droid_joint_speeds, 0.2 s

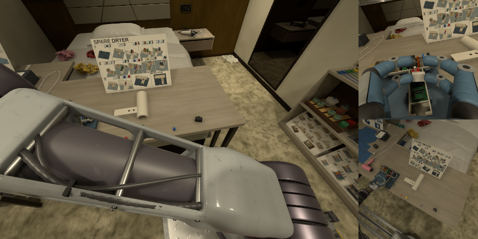R joints -72 58 86 -91 71 -121, 721 580 121, 96 -9 -26, -12 -99 -11, 15, tips 18 -16 131, 18 15 131, -18 18 131, -18 -18 131. Torso joints 394. Base. Camera 292 175 559, 62 -12 -78, -20 -98 0

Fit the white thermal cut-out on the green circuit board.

[0.01, 0.23, 0.05, -0.55, 0.11, -0.01, 0.88, 0.000, 0.000, 0.000, 0.000, 0.000, 0.000, 0.000, -0.005, -0.005, 0.000, 0.005, -0.003, 0.000, 0.000, 0.000, 0.00]
